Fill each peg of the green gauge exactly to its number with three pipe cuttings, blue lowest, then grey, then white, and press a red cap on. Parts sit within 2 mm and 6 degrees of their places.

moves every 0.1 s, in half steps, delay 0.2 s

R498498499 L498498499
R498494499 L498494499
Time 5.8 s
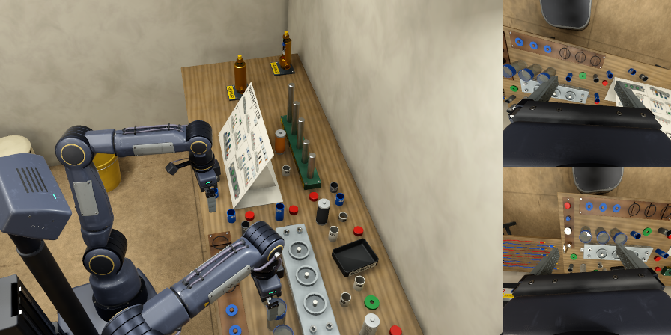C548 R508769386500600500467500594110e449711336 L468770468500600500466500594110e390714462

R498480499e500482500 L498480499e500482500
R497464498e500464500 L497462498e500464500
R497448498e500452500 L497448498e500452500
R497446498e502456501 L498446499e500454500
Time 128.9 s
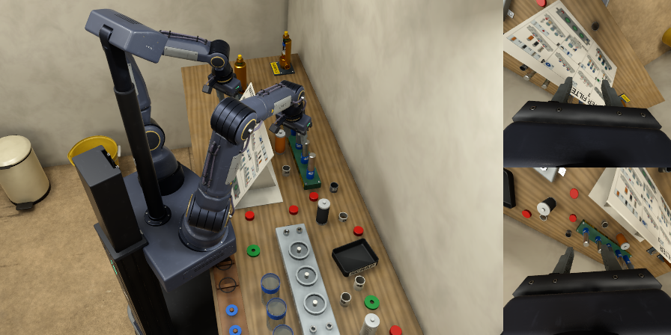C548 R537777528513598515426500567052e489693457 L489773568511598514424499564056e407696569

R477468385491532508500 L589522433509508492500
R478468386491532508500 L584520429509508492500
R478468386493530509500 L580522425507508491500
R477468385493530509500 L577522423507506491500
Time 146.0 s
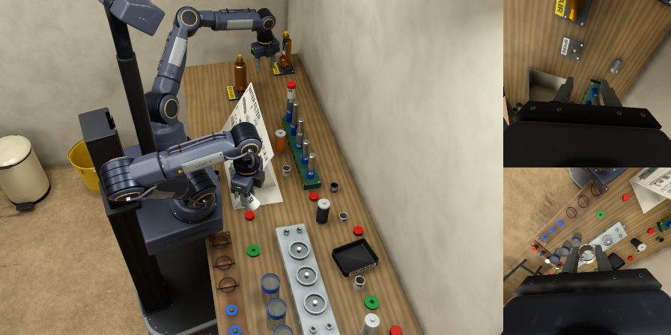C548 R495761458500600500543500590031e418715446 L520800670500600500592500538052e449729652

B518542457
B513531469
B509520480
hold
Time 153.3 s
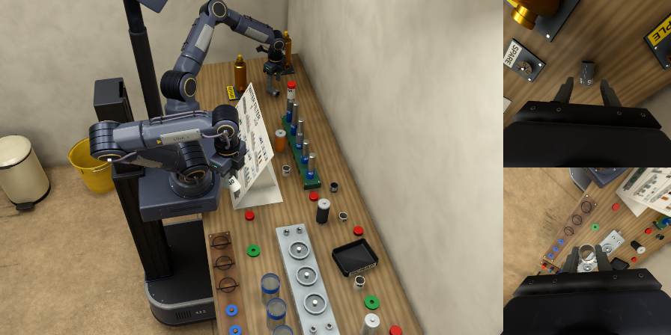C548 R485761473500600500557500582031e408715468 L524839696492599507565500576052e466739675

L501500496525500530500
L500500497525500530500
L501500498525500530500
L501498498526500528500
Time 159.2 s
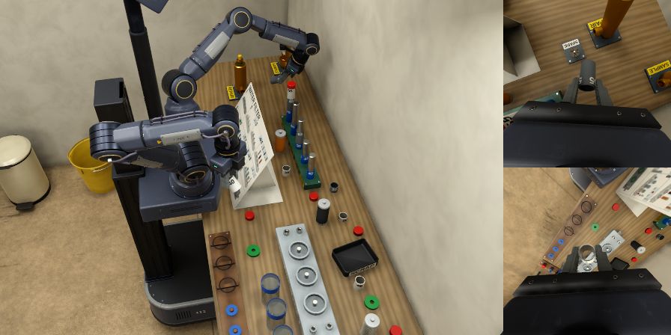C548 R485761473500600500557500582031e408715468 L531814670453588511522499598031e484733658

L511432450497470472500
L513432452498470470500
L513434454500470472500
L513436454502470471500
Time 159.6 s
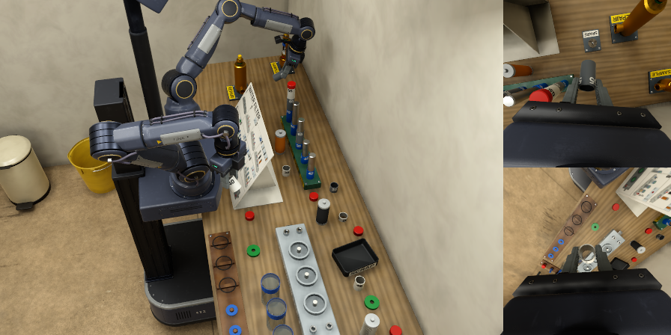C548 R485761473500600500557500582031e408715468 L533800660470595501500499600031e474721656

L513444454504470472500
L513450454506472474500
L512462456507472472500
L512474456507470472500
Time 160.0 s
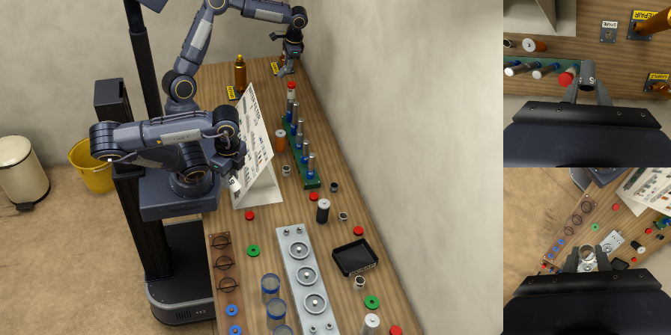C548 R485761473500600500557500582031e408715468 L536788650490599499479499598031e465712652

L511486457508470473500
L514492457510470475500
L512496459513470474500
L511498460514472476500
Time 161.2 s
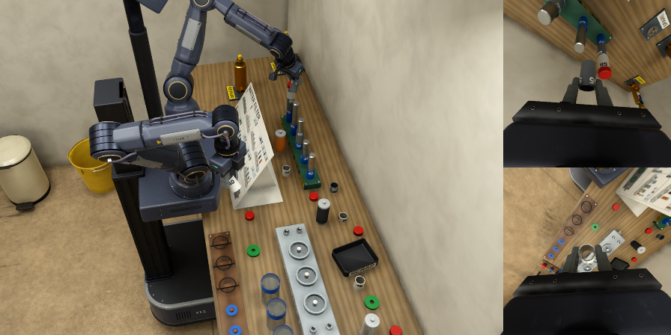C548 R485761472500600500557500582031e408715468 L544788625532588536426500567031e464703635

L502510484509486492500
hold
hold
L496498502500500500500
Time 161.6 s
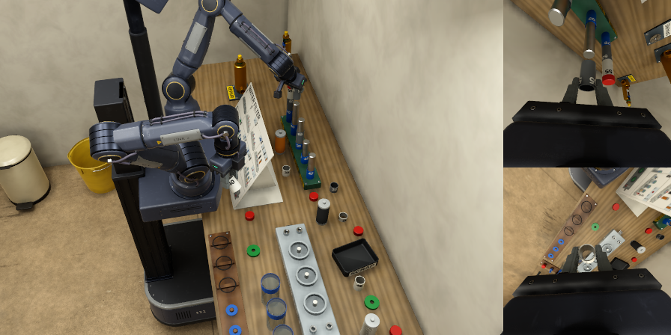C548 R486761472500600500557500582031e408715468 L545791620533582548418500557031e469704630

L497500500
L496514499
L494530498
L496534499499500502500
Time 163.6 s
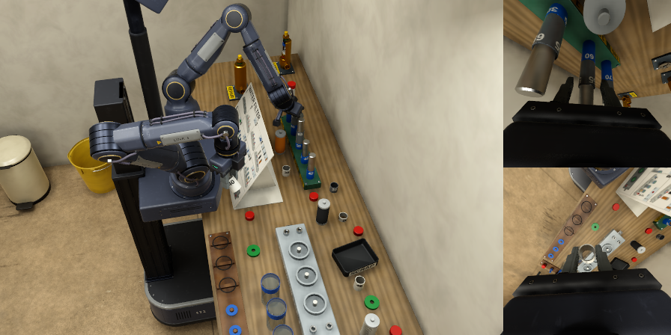C548 R485761472500600500557500582031e408715468 L544823620532582548417499556052e488715625

L499498502
hold
L499498504
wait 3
R509504525503502502500 L497470500498500499500
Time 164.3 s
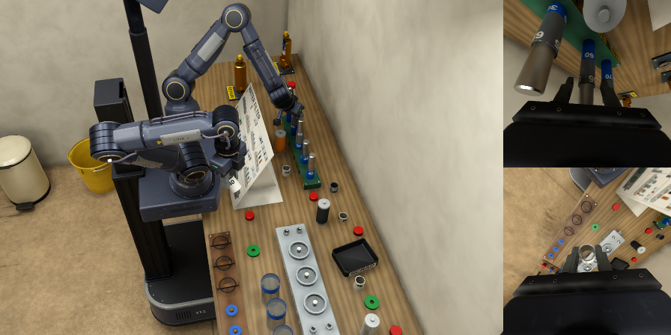C548 R485761472500600500557500582031e408715468 L545823620532582548417499556052e487715626

R522510553505502507500 L497438500
R535516581507504511500 L499408502
R541520596508504512500 L496396502
R543522603508506512500 L486394504497502500500
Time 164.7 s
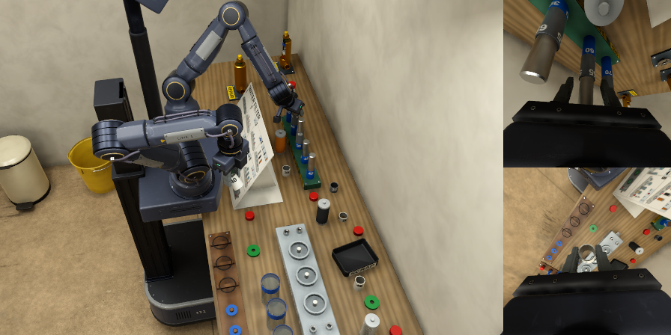C548 R490763481496600503558500581031e415710469 L544812620532582547417500556052e481710627

R545522604510506510500 L470402509495504503500
R545522607511506512500 L441418520488510508500
R546522606511506512500 L418438527484514513500
R545520604511506512500 L405450529480516515500
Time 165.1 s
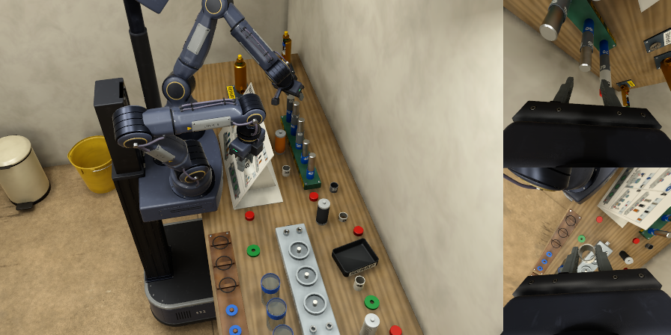C548 R498767500488599508561501579031e433701473 L541794621532584544419501558052e463702633

R546520603511506512500 L402452530482516516500
R548522607511506512500 L397452530481518518500
R548522607513506510500 L397452530481518518500
R548522607513506510500 L397452530482516519500
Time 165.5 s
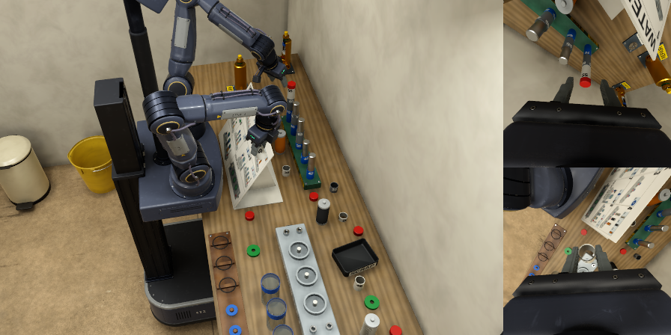C548 R509773523478596517564501576031e454697480 L520783628526592528427500568052e437697638

R548520604513506510500 L397450530482516519500
R549522603511506512500 L397450530483516522500
R548522604513506510500 L397450533483518522500
R548522604513506510500 L398450532485518522500
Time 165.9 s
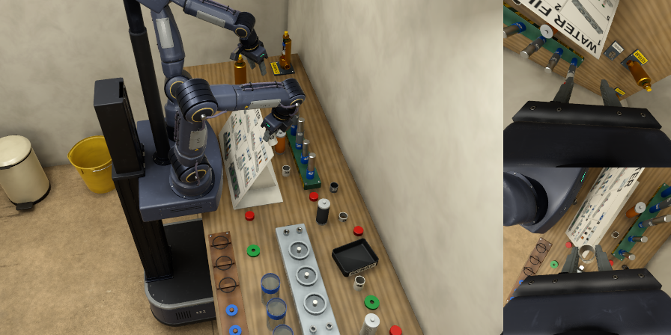C548 R518777542472593524567501574031e474697491 L502774634518597515435501576052e413697634

R549522605513506510500 L400450530485516522500
R550524604513506510500 L413458526488512518500
R550524604513506510500e575538570 L433468521490510515500
R550524604513506510500 L460482512495506509500
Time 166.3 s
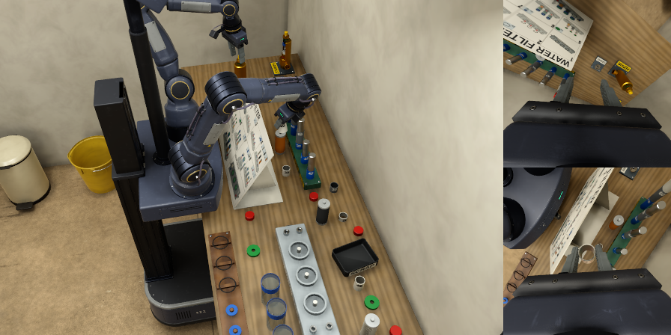C548 R528782563466588532570501572031e491702503 L482764640506600503444501583052e400700629

R549524603513506510500
R547524601514506508500 L496498502500500503500
R547522601514506508500
R547522601513506510500
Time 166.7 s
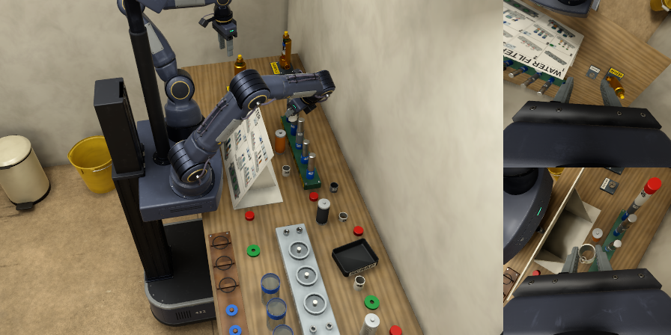C548 R538787584460583540572501569031e505712517 L475761642501600499447501585052e398701628

R547522599513506510500
R543520590512504507500
R533514567511504506500
R517506539
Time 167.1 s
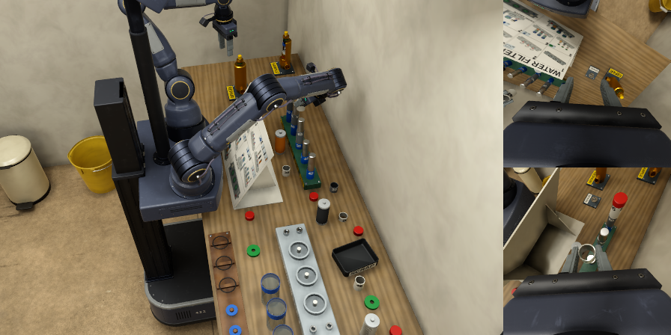C548 R548792605456576548575501566031e516727530 L475761642500600499447501585052e398701629

R506500512
hold
hold
hold
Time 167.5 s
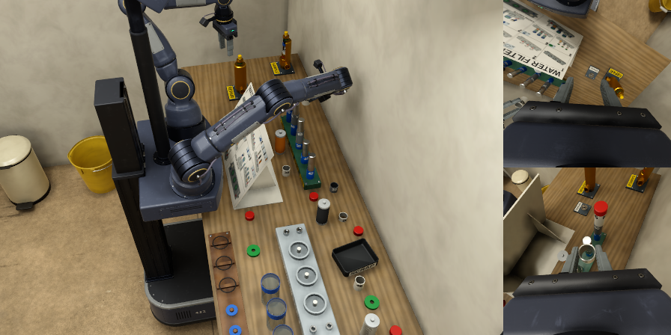C548 R552794612455573552576500565031e518732534 L475761642500600499447501585052e398701629

hold
L498500496
R500496497 L498500493
hold
hold
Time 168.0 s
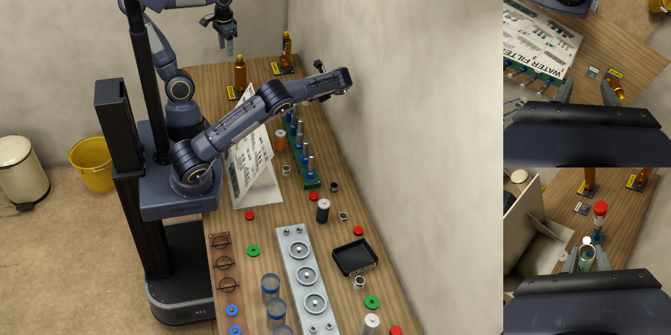C548 R552794612456573552576500565031e518732534 L475761642500600499447501585052e398701629

hold
R482504514
R468508528
R458512540
R463514537
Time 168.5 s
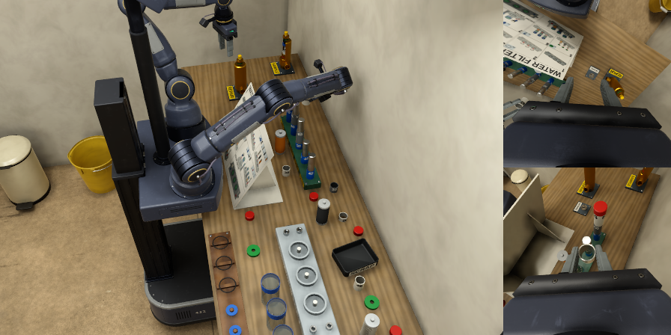C548 R550794614455573552576500565031e517732535 L475761642500600499447501585052e398701629

R470518528
R484522513
R492526504
R496530499
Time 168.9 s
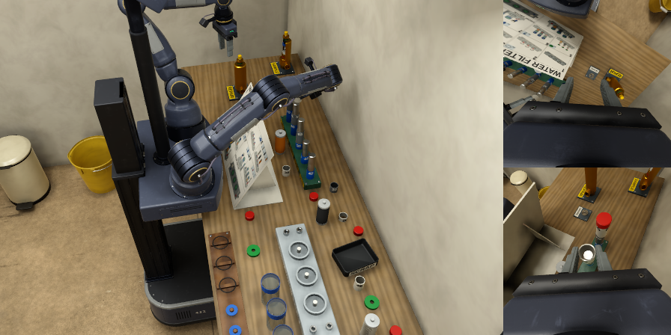C548 R544798621456573552576500565031e516732538 L475761642500600499447501585052e398701629

R498536496
R498544496
R498550499
R498546499
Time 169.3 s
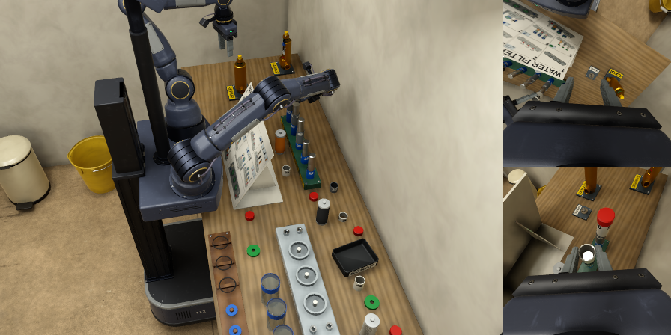C548 R543805621456573552576500565031e517734539 L475761642500600499447501585052e398701629

R498536499
R497522498502500501521
hold
hold
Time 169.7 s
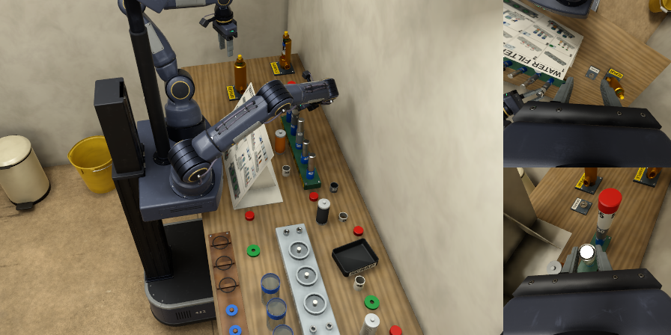C548 R543813621455573552576500565031e519738540 L475761642500600499447501585052e398701629

R498500499
hold
R500498497
hold
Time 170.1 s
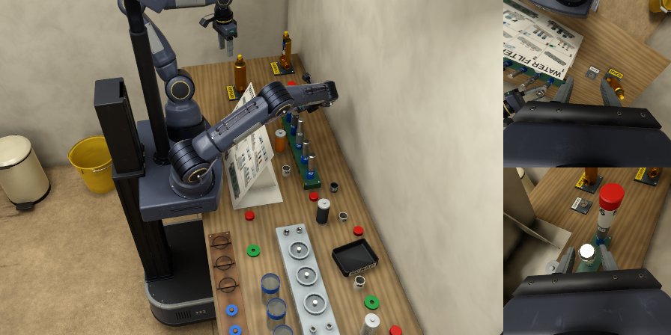C548 R543814621455573552576500565052e519739540 L475761642500600499447501585052e398701629

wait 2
R498470499
R497438498
R496410492500500497500
R491406480498498496500
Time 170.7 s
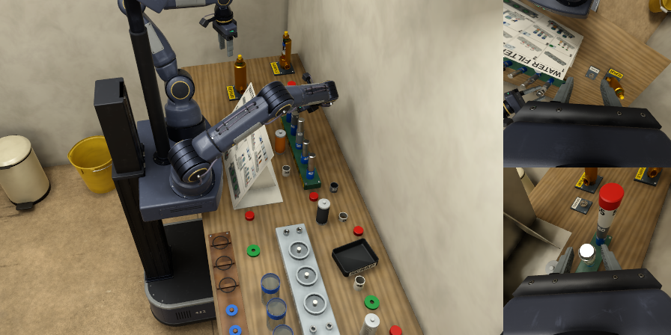C548 R543811621455573552576500565052e518736539 L475761642500600499447501585052e398701629

R483420451494492495500
R474444423491488493500
R467460400489486488500
R463466392487484487500
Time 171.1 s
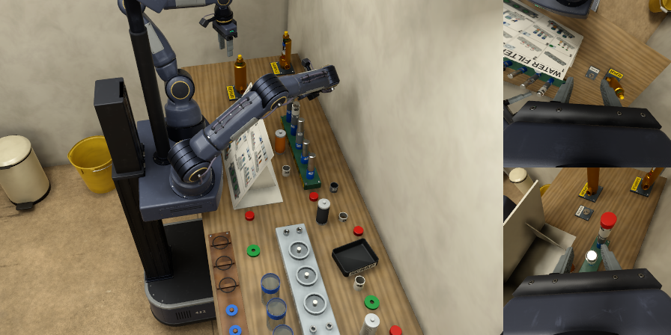C548 R541794615456575548574500568052e512724533 L475761642500600499447501585052e398701629

R463470389487482487500
R463472389487482487500
R464472387487482484500
R463470389487482484500
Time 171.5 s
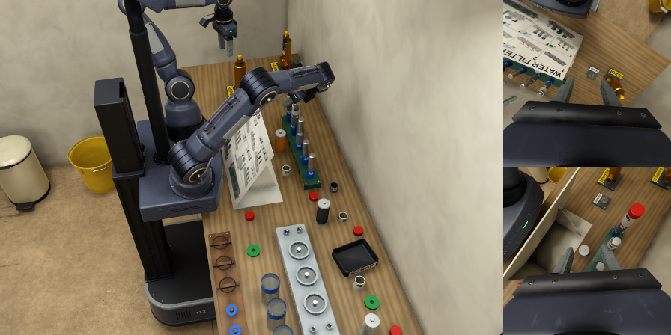C548 R534788594458583537566499575052e503711520 L475761642500600499447501585052e398701629

R463470389488482486500
R465472390488482486500
R466472391488482486500
R466470391488484486500
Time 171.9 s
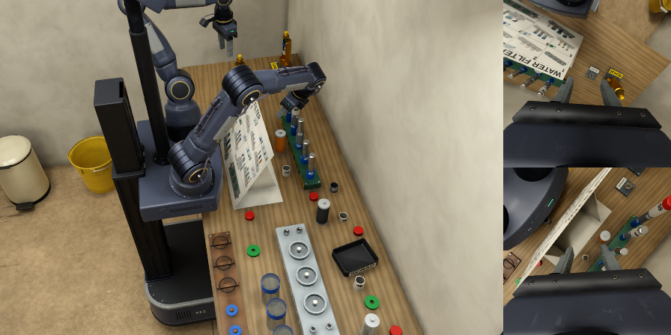C548 R527782572464590526556499583052e490701507 L475761642500600499447501585052e398701629

R466470391490484484500
R466470391491482483500
R466470389491482483500
R466470391491484485500
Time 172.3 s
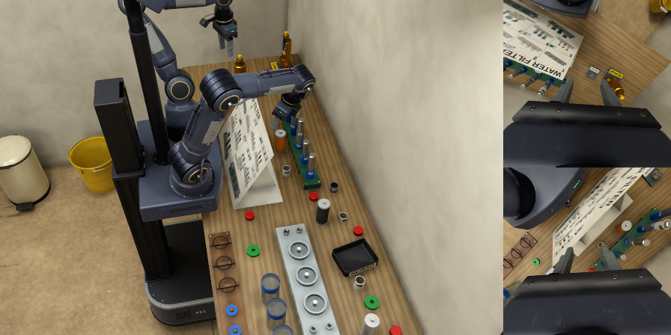C548 R520776550472595516547499588052e475696494 L475761642500600499447501585052e398701629

R468470393492484484500
R468470395492482484500
R468470393491482483500
R468470395492484484500
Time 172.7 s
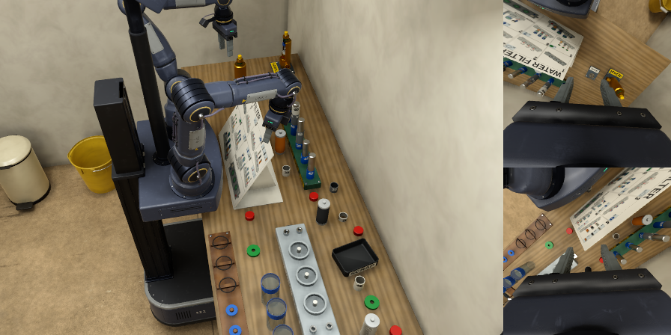C548 R513769525484598507534499594052e456696481 L475761642500600499447501585052e398701629

R468470395494484482500
R468470398495484483500
R472474409496486486500
R481480431496490489500
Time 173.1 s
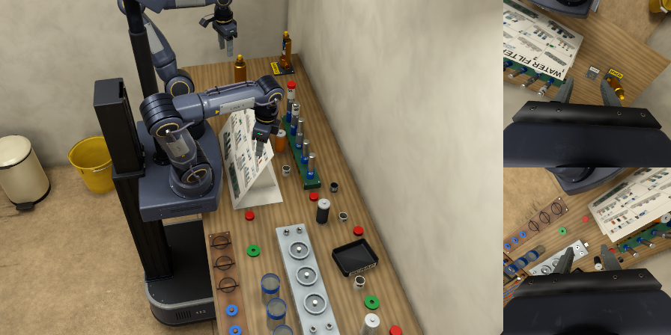C548 R506763504495600502523499597052e437701472 L475761641500600499447501585052e398701629

R490488461498494493500
hold
hold
hold
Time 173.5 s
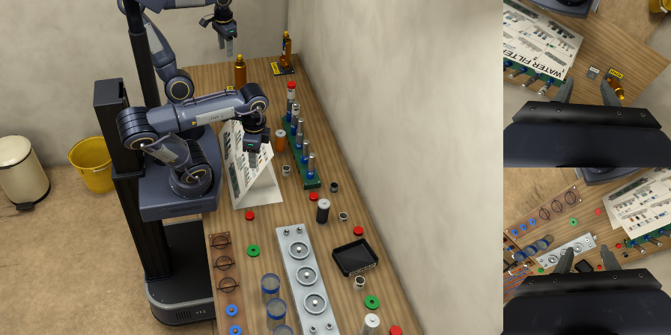C548 R503761495501600501518499598052e429704469 L475761641500600499447501585052e398701629

hold
hold
R500500503
hold
R500500503
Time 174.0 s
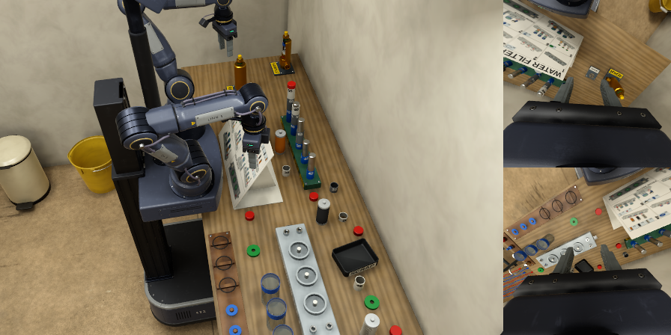C548 R503761495501600500518500598052e429704470 L475761641500600499447501585052e398701629

hold
hold
hold
B498494506
B494483517
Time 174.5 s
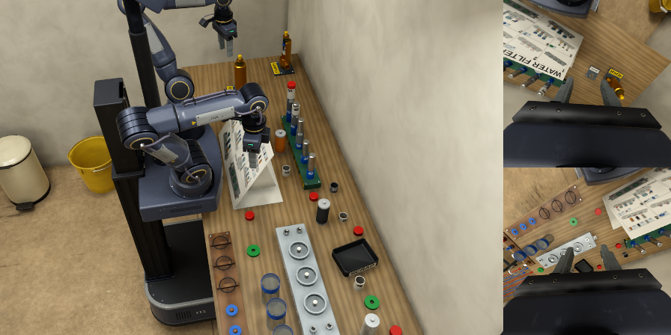C548 R503761495501600500518500598052e429704470 L475761641500600499447501585052e398701629

B489470530
R497500490500500500500 B484459541
B482450550
B480442557
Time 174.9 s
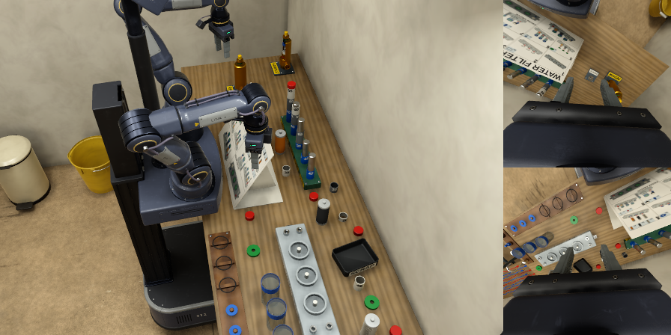C548 R506761492500600500512500599052e434704459 L469761636500600499442501582052e391701615

B479438561
B478434565
B479436564
B480440560
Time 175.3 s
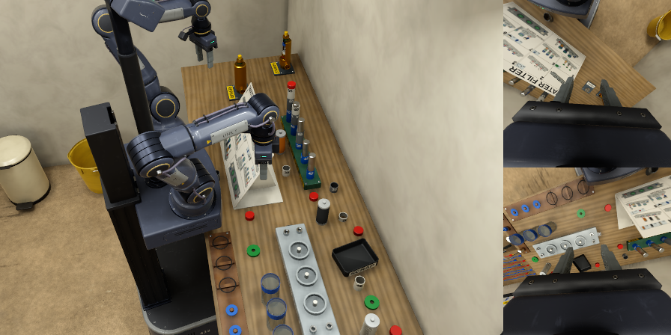C548 R512761480501600500496500600052e447704436 L452761617500600499430501571052e379701583

B482448553
B484455545
B488467533
B492479521
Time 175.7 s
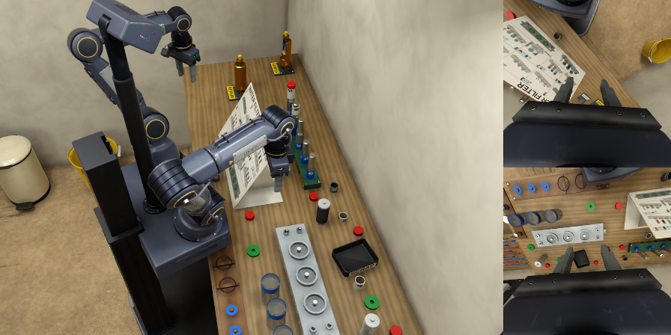C548 R520761470500600500480500598052e463704418 L439761595500600500419500559052e372701552

B496492509
hold
hold
hold
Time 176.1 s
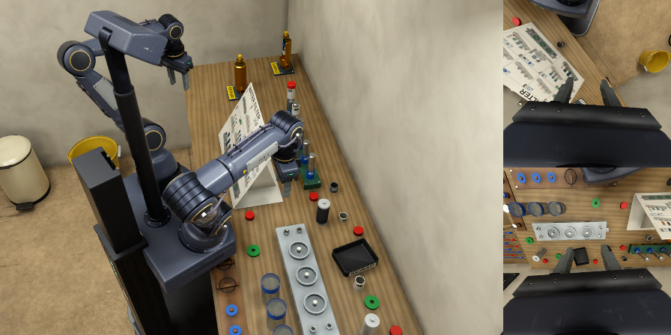C548 R523761468500600500475500597052e467704413 L436761588500600500416500555052e371701544

hold
hold
hold
L500502500
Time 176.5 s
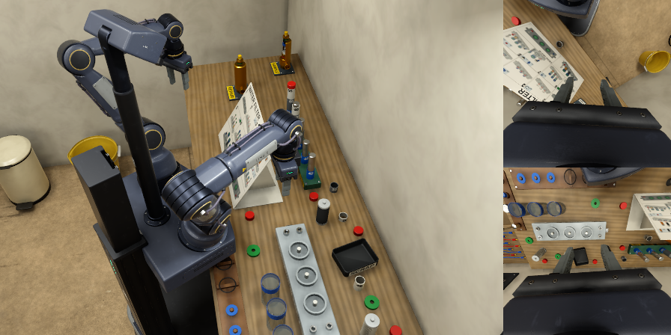C548 R523761468500600500475500597052e467704413 L436761588500600500416501555052e371701544

L505518494499508502500
L512538484498516503500
L521564476498524503500
L529582470495530503500
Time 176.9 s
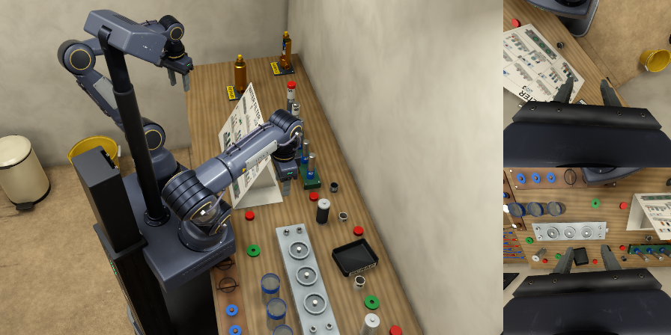C548 R523761468501600500475500597052e467704413 L437765587499600499419500559052e372700545

L532592466495536503500
L533594465496538505500
L533596465496538505500
L534598463495538506500
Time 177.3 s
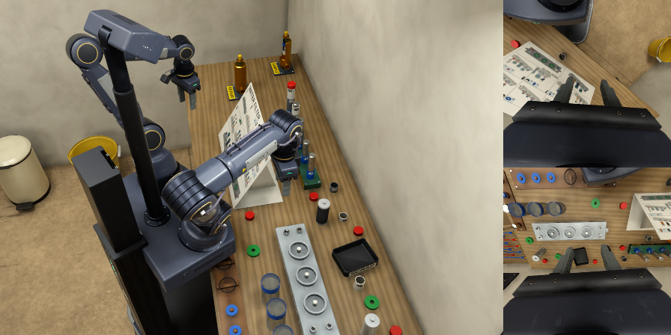C548 R523761468501600500475500597052e467704413 L443783581496600497435500576052e379698552

L532594466495538506500
L532596466496538505500
L532596466496538505500
L533598465498538506500
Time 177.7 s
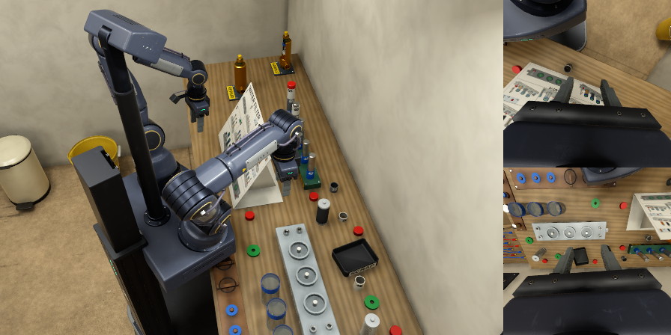C548 R523761468501600500475500597052e467704413 L450803574490599495458500591052e396696565

L532594466498538506500
L532594466498538506500
L532594466498538506500
L530588468501534506500
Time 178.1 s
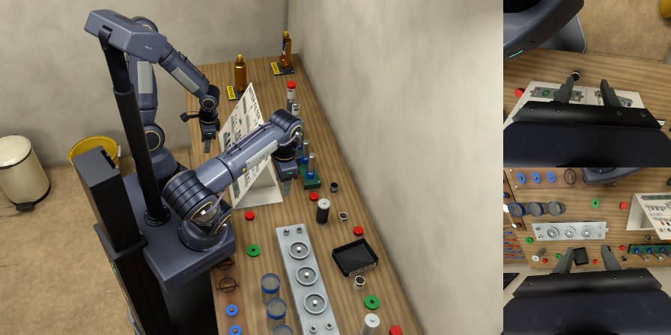C548 R523761468501600500475500597052e467704413 L458825566483598497488500599052e423701577

L526574474502528504500
L518556481500522503500
L509530489
L502510497500504500500
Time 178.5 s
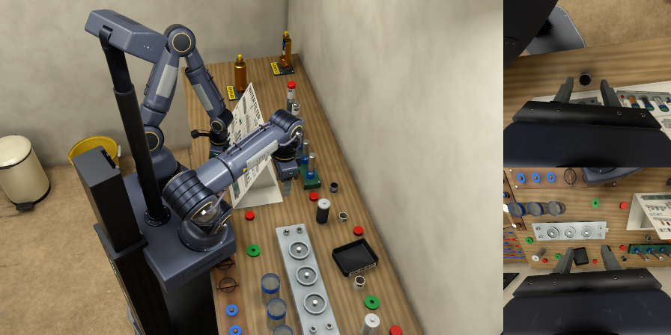C548 R524761468500600500475500597052e467704413 L463840561479598501507500600052e446711579

hold
L497498500
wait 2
L497498500
L496498502
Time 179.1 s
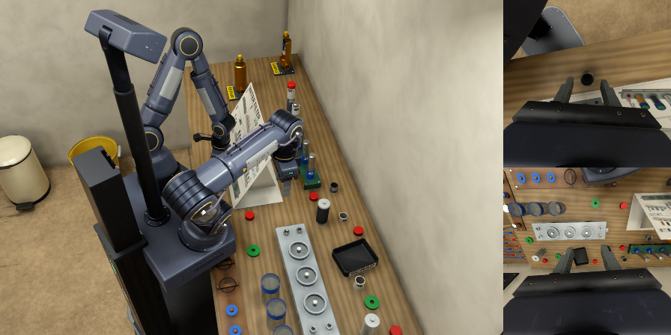C548 R523761468500600500475500597052e467704413 L463840561479598501507500600052e448712579

hold
hold
hold
L498516499
L498534499
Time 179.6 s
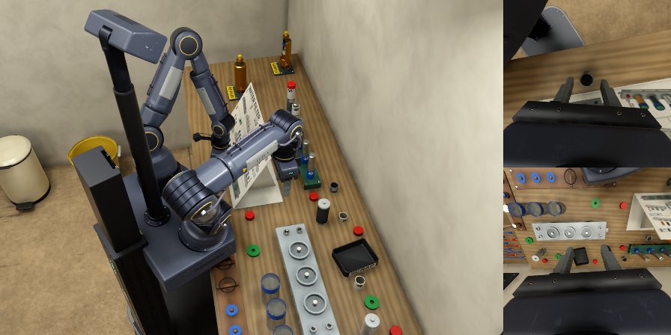C548 R523761468500600500475500597052e467704413 L463840561479598501507500600052e448712579

L500544500
L500540500500502500460
L497534500501500498460
L497526500501500498460
